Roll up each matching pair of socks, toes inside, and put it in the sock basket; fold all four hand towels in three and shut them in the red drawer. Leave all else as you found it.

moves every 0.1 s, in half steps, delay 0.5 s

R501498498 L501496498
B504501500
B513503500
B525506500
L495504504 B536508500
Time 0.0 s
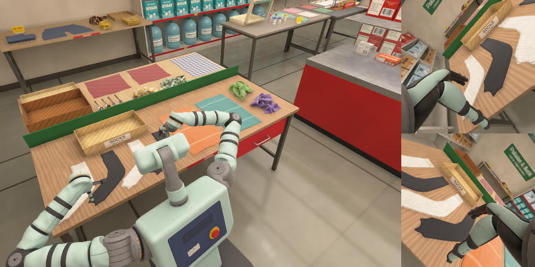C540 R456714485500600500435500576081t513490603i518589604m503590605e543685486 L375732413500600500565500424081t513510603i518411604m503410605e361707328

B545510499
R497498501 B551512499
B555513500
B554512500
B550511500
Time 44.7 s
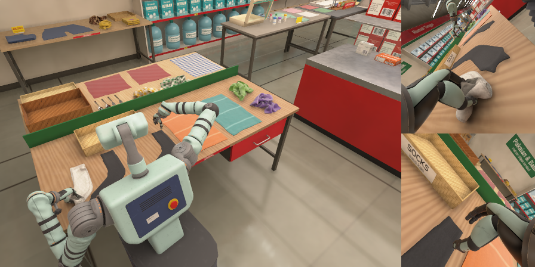C540 R434747557500600500435500576051t513508605i517571605m504571606e516687512 L342767428507598518465520408005t512472605i518454606m501454606e364775357

L504476508481500507500
L503478507480500508500
L503480507480500508500
L506482509480500508500
L507484512481500507500
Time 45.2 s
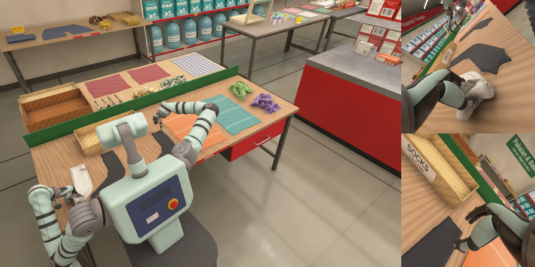C540 R434747557500600500435500576051t513508605i517571605m504571606e516687512 L342763428503600508464508407005t512472605i518454606m501455605e357771357

L505484513481500507500
L505486513480500508500
L505488513480500508500e469458535
L507490514481500507500i498522489
L507494514481498507500
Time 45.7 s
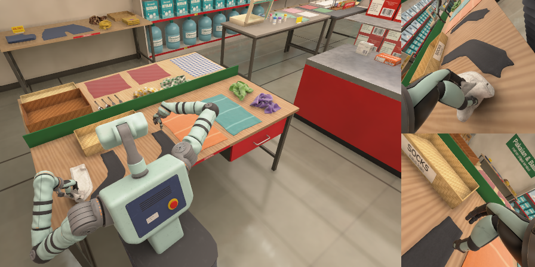C540 R434747557500600500435500576051t513508605i517571605m504571606e516687512 L343759430495599488465487407004t512472605i518454606m501456605e341758358

L505498513480498508500
L505500513480498508500
L507500514481496507500t505464482i498522488
L507502514481496507500
L505504513483496508500m503511494
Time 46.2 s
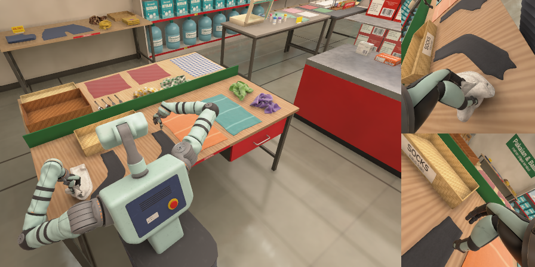C540 R434747557500600500435500576051t513508605i517571605m504571606e517687512 L344756434488594468467466412004t512472605i518454606m501456605e331745366

L505506513483496508500
L505506513481498507500
L504508512480498508500e496468541
L503510509481496507500e499470538
L504512508482496505500e503478536
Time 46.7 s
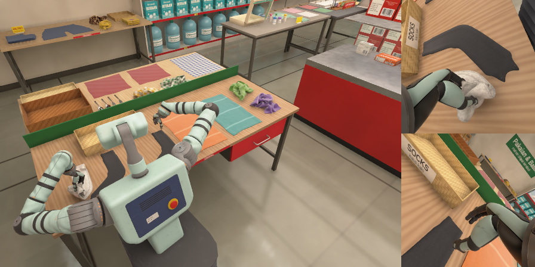C540 R434747557500600500435500576051t513508605i517571605m504571606e517687512 L345757438483585450472447420004t512472605i518455606m501456605e326734375

L504512505485498504500m503511494e505484532
L502508504488498504500e505488525
L501504503492498504500e504490519
hold
hold
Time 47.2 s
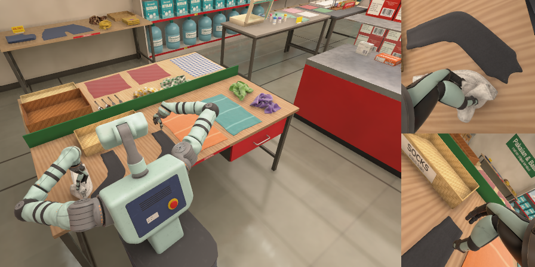C540 R434747558500600500435500576051t513508605i517571605m504571606e517687512 L346760441480572434479431431004t512472605i518456605m501456605e325725386

hold
L501498498
L500498500
L501500503500496500500
L498500506500494500500
